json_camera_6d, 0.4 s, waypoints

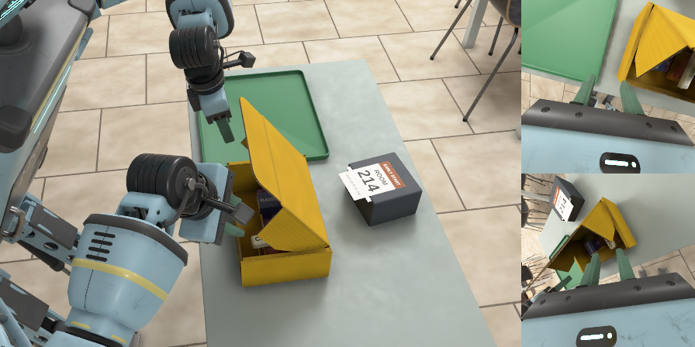R -36 74 898, 43 31 85, -17 95 -26, 29. L -70 -93 1138, 22 61 76, 21 73 -65, 45. Base. Camera 916, 0 -69 -73
{"right": {"position": [-0.036, 0.074, 0.898], "rotation": [0.888, 0.033, -0.459, -0.170, 0.951, -0.260], "gripper": 0.029}, "left": {"position": [-0.070, -0.093, 1.138], "rotation": [0.953, -0.301, -0.036, 0.206, 0.731, -0.650], "gripper": 0.045}, "base": [0.000, 0.000, 0.000]}

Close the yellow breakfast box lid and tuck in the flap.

{"right": {"position": [-0.043, 0.060, 0.867], "rotation": [0.854, 0.429, -0.293, -0.437, 0.898, 0.043], "gripper": 0.029}, "left": {"position": [-0.045, -0.120, 1.151], "rotation": [0.993, -0.105, 0.051, 0.109, 0.668, -0.736], "gripper": 0.055}, "base": [0.000, 0.000, 0.000]}
